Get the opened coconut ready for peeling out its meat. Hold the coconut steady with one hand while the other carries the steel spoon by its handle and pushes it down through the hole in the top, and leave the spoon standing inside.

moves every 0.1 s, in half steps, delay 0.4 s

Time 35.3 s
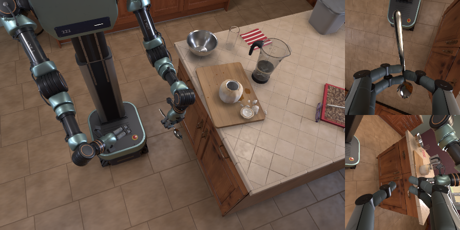C558 R453763384554551567559420513026t500478646i512521646m488521646e383714413 L503780401477597499583520551000t500511629i512491630m488496630e487735477

L429492454503484515500
L444494464502488513500
L469496482
L490496497499498502500
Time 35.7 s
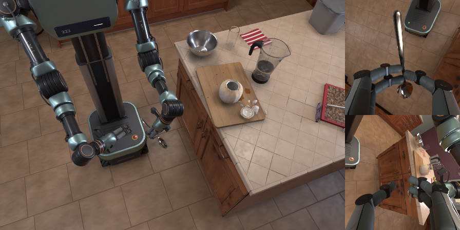C558 R453763384554551567559420513026t500478646i512521646m488521646e383714413 L483778388465594498572528563000t500511630i512491630m488496630e478732465

L499496502
hold
R499498506
R509508518
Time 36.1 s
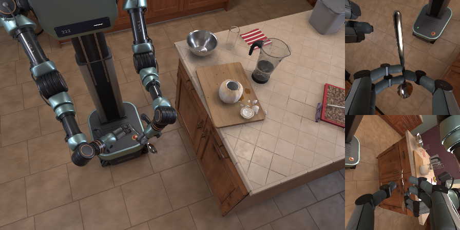C558 R452763383554551567558420513026t500478646i512521646m488521646e383714413 L474777381459591498566531569000t500511630i512491630m488496630e473729459

R519518532
R523520539
R522518536498502499500 Li500501501m500504497
R517516529
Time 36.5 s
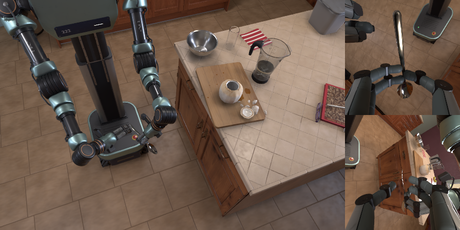C558 R453764384554551567558420513026t500478646i512521646m488521646e383714413 L474777381459591497565532569000t500511630i512491630m488496630e473729459

R511510522
R505504512
hold
hold
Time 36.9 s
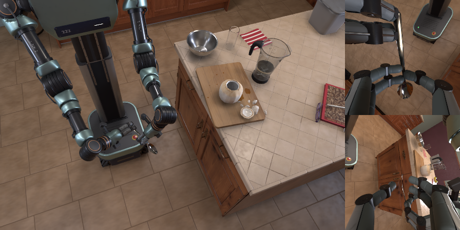C558 R458768391555551566558420513026t500478646i512521646m488521646e385718418 L474777381459591497565532569000t500511630i512491631m488496630e473729459

hold
Rt500505499i500496500m500496500
Rt500506499
Rt500506500i500496500m500496500
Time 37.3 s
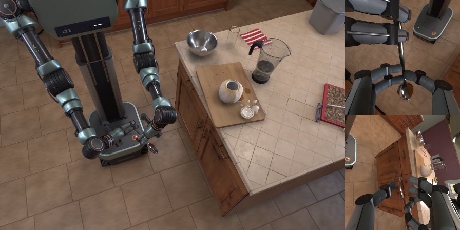C558 R459770393555551566558420513026t500478646i512521646m488521646e386719420 L474777381459591497565532569000t500511630i512491631m488496630e473729459

Rt500504500i500495500m500495500
Rt500504500
Rt500505500i500496500m500496500
Ri500495500m500495500
Rt500505500
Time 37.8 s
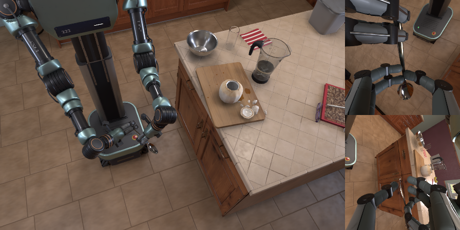C558 R459770393555551566558420513018t500483645i512518646m488518646e386719420 L474777381459591497565532569000t500511630i512491631m488496630e473729459

Rt500499500i500495500m500495500
Ri500495500m500495500
Rt500498500i500495500m500495500
Ri500495500m500495500
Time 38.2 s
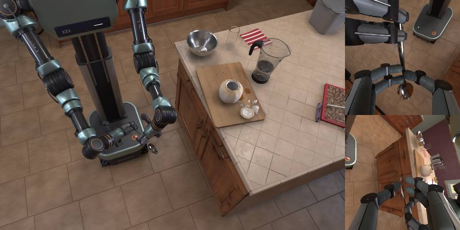C558 R459770393555551566558420513009t500487646i512513646m488513646e386719420 L474777381459591497565532569000t500511630i512491631m488496630e473729459

Rt500505498i500498499m500498499
Rt500511496i500495497m500495497
Rt500517493i500491495m500491495
Rt500516493i500489495m500489495
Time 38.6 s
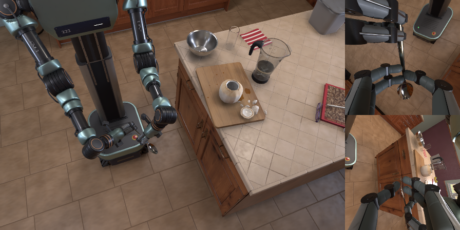C558 R459770393555551566558420513004t500487646i512508647m488508647e386719420 L474777381459591497565532569000t500511630i512491631m488496630e473729459

Ri500489495m500489495
Lt500498499
Lt500509507i500491506m500494504
Lt500535515i500464516m500467517
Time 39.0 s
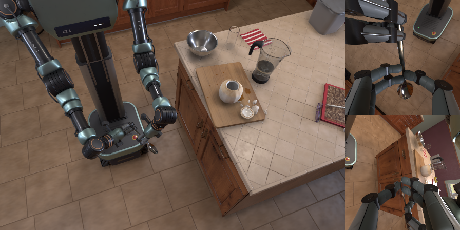C558 R459770393555551566558420513000t500490645i512506646m488506646e386719420 L474777381459591497565532569000t500511630i512491631m488496630e473729459

Lt500565510i500430510m500423510
Lt500575495i500422495m500412496
Lt500557485i500445488m500437487
Lt500532485i500471487
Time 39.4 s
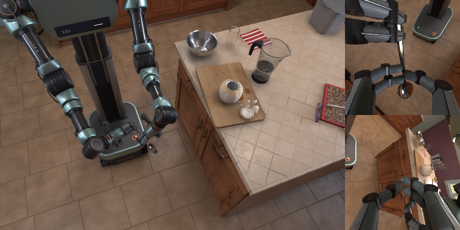C558 R459770393555551566558420513000t500490645i512506646m488506646e386719420 L474777381459591497565532569001t500511631i512491632m488496631e473729459

Lt500513491i500485490m500485490
Lt500508494i500490493
L501494503t500499501i500502500m500503500
L513470505501498498500t500490509i500511507m500512507
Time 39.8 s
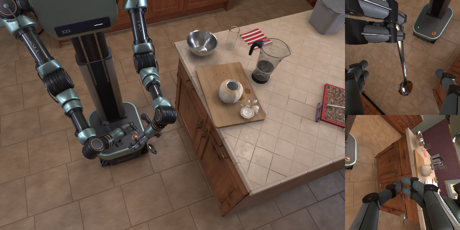C558 R459770393555551566558420513000t500490645i512506646m488505646e386719420 L474777381459591497565532569126t500586637i512414639m488412639e473729459

L530446511500498496500t500489509
L552440529498494490500t500498501i500501500m500499499
R498492504502500501500 L567452548498488483500t500494504i500506504m500505503
R504470497509504505500 L576466562496484478500t500498502i500503502m500503502
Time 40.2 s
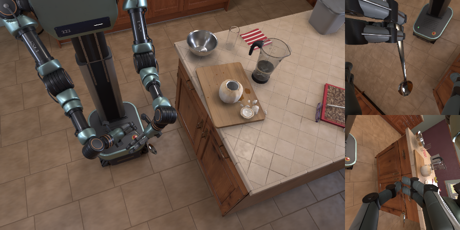C558 R459770393555551566558420513000t500490645i512506646m488505646e386719420 L474777381459591497565532569126t500600627i512400631m488399630e473729459

R509442491518510509500 L579478568495484475500t500494504i500507504m500507504
R514422487526514511500 L579490570496482473500t500493504i500506503m500507504
R515414483529514513500 L577496569495482470500t500501500i500499499m500501500
R515408481530514516500 L578498572495480470500m500498499
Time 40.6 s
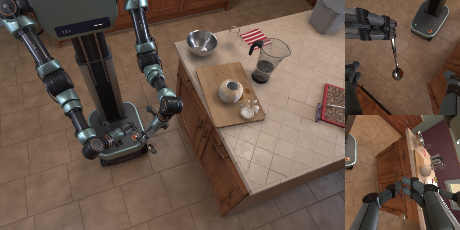C558 R459770393555550567559420512000t500490645i512506646m488505646e386719420 L485766386466594494564528572126t500592634i512409636m488408635e478731463

R515408481530516516500 L576498571497482471500t500504498
R515408483531516514500 L576500571497482471500
R515406483531516514500 L576500571495480470500
R515408483531516514500 L575500573495480470500
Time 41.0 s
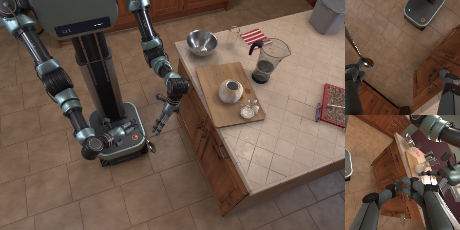C558 R463755389557543570565425493000t500490645i512506646m488505646e388714415 L502764401487598487559518579126t500585639i512416640m488415640e485737478

R515408483533516515500 L577500574495482470500
R515410485531516514500 L576498571494482472500
R514408482530516516500 L577498569494482472500
R514410482530516516500 L575500568494482472500
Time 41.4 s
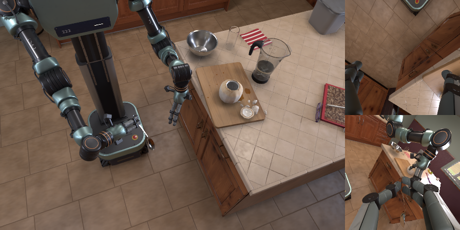C558 R467735385561534572571437469000t500490645i512506646m488505646e389706411 L520764416510598484550509586126t500589637i512413638m488412638e495738496

R514408482531516514500 L576500571495480470500
R513410484531516514500 L576500571495480470500
R513414484529516513500 L574500570497482471500
R512424486526514511500 L574500570497480471500
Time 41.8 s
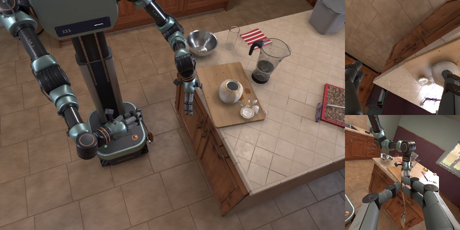C558 R471716381566525571573455448000t500490645i512506646m488505646e390699407 L537764431532593483539504592126t500589637i512412638m488412638e507731517

R507438490521510511500 L574500570495480470500
R503464495512506506500 L576500571495482470500
L573498567494482472500
R495498504501502498500 L563498557496484478500
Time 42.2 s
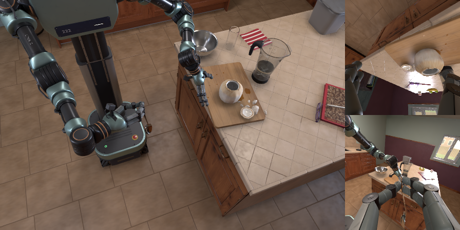C558 R475697376572517568570477432000t500490645i512506646m488505646e391693405 L555765446554583486525500597126t500589637i512412638m488412638e519715534

L549498545496486482500
Ri500488494 L526496529498492487500
L507496513
hold
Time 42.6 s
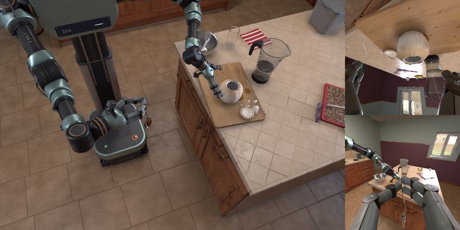C558 R477689374574514566567488427000t500490645i512506646m488505646e392690404 L572765461572569492512500599126t500589637i512412638m488412638e527698541

L496496503
L498500504t500495503i500503502m500504503
R496498503 L505522503i500504503m500505503
L515548501
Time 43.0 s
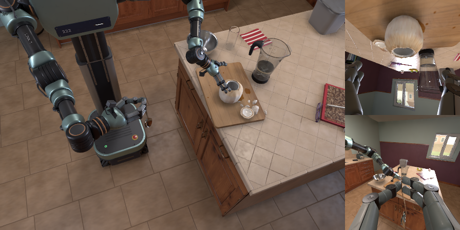C558 R477689375575514565567487426000t500490645i512506646m488505646e391691404 L579765467578563495506501600126t500589637i512412638m488412638e528694541

L521572502i500499500m500501501
L524580501t500493504i500504502m500505503
L522578500t500499501i500502501m500501501
L519568498t500493503i500507503m500506502
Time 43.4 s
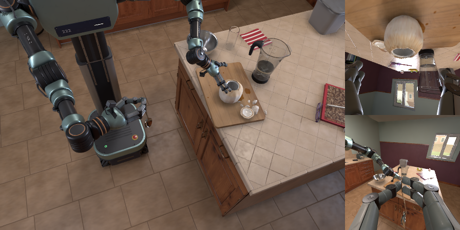C558 R477689374575514565567487426000t500490645i512506646m488505646e391691404 L580767467578563496505500600126t500586639i512414639m488415640e526698542

L516556499500500500500t500503498i500500501m500499499
L511540501i500499500m500498499
L504520502
Lt500502499
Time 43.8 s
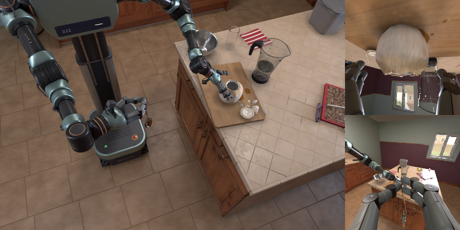C558 R477689375575514565567487426000t500490645i512506646m488505646e391691404 L585784467578563496505500600126t500581642i512417641m488418642e513718539

hold
hold
hold
hold
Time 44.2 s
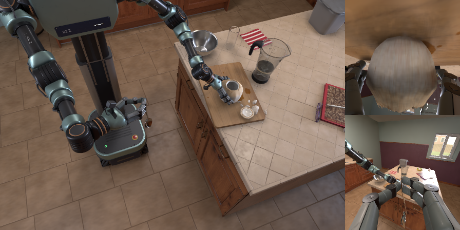C558 R477689374575514565567487426000t500490645i512506646m488505646e391691404 L588794467578563496505500600126t500583640i512417642m488418641e508725534

L499496502
hold
L499496502
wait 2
Lt500497503i500505503m500504503
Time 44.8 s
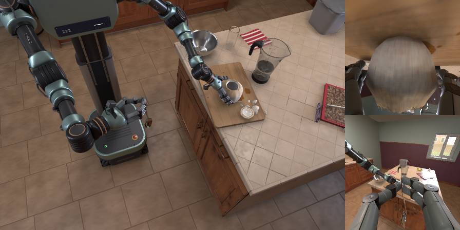C558 R477689374575514565567487426000t500490645i512506646m488505646e391691404 L588793467578563496505500600126t500584640i512417641m488417641e508725534

Lt500496503
Lt500495503i500505503m500505503
Lt500494503i500505503m500506503
Li500505503m500507503
Li500505502
Lt500498501i500506501m500504501
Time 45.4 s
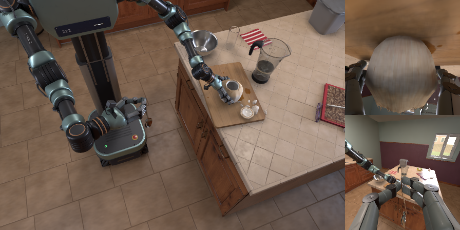C558 R477689375575514565567487426000t500490645i512506646m488505646e391691404 L588793467578563496505500600126t500582642i512420643m488419643e508725534

Lt500497501i500506500m500498499
Lt500496501i500505500m500498499
Lt500496500i500502500
Lt500495500i500499500
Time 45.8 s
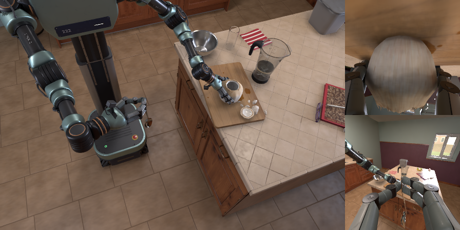C558 R477689375575514565567487426000t500490645i512506646m488505646e391691404 L588793467578563496505500600126t500577644i512425646m488425646e509725534

Lt500495500
Lt500495500
Lt500495502i500507502m500508503
Lt500482504i500518504m500518505
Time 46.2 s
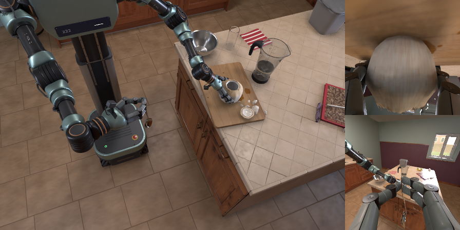C558 R477689374575514565567487426000t500490645i512506646m488505646e391691404 L588793466578563496505500600126t500572645i512430646m488425645e509725534

Lt500469505i500528505m500528507
Lt500465504i500529504m500527506
Lt500464503m500525505
Lm500523505
hold
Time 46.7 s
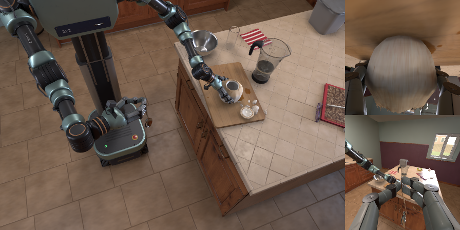C558 R477689375575514565567487426000t500490645i512506646m488505646e391691404 L588793467578563496505500600123t500569646i512431647m488428646e508725534

Lt500465503m500524505
L497494501
L499482502500506500500
L499464502500510500500
L494442499498516499500
L484426496498520499500
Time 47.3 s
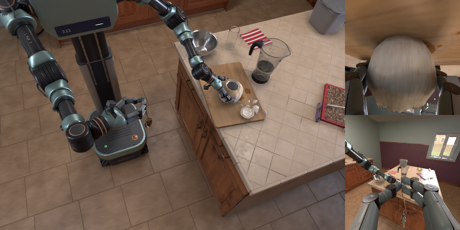C558 R477689375575514565567487426000t500490645i512506646m488505646e391691404 L588793467578563496505500600120t500568646i512432647m488430647e508725534

L469424482499528497500
L450430465501532498500
L432444449500534500500
L420460438500534500500
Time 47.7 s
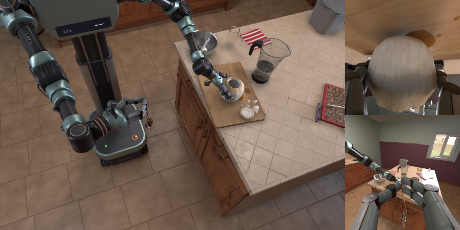C558 R477689374575514565567487426000t500490645i512506646m488505646e391691404 L588786466577563489514500599120t500568646i512432647m488430647e513718539

L416472436500534500500
L415472433500534500500
L414474435498532499500
L411474433498532499500
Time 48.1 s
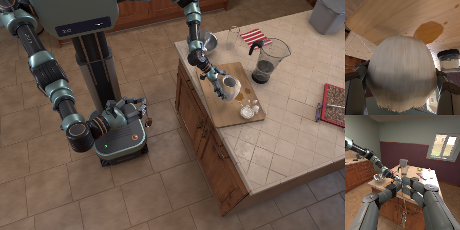C558 R477689375575514565567487426000t500490645i512506646m488505646e391691404 L577773457572563471537500593120t500568646i512432647m488430647e523701544

L414474435500532500500
L413474430500534500500i500529504m500523505
L415476433498534499500
L415476433498532499500
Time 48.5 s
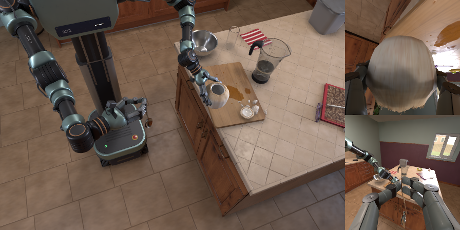C558 R477689374575514565567487426000t500490645i512506646m488505646e391691404 L559769442563563454558500581120t500568646i512432647m488430647e519707545

L413474432498534499500
L413474432500534500500
L413474432500534500500
L415474433498532499500
